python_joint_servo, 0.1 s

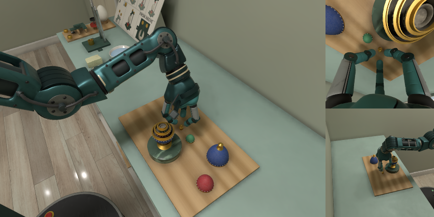R joints -9 34 68 -39 -92 -106, 579 7 64, -1 0 -100, -34 94 0, 25, tips 0 -21 153, 18 10 153, -18 10 153. Torso joints 707. Camera 384 -350 557, 24 63 -74, 91 -41 -6
arm.servo_j([-0.155, 0.586, 1.187, -0.683, -1.606, -1.852])
arm.gripper.move(0.025)
arm.move_thumb(0.000, -0.021, 0.153)
arm.move_index(0.018, 0.010, 0.153)
arm.move_middle(-0.018, 0.010, 0.153)
torso.move(0.707)

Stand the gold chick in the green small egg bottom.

arm.servo_j([-0.155, 0.581, 1.185, -0.683, -1.598, -1.847])
